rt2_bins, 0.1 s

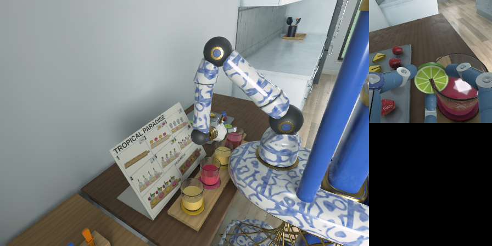R 318 -111 120, -8 -93 -36, -72 30 -62, 47, tips 0 -30 146, 28 17 147, -28 17 146. Base. Camera 2 724 691, 48 -71 -52, -84 -54 -4

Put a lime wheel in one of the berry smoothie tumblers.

0 128 129 128 128 128 128 197 128 126 129 131 130 130 126 130 129 128 128 128
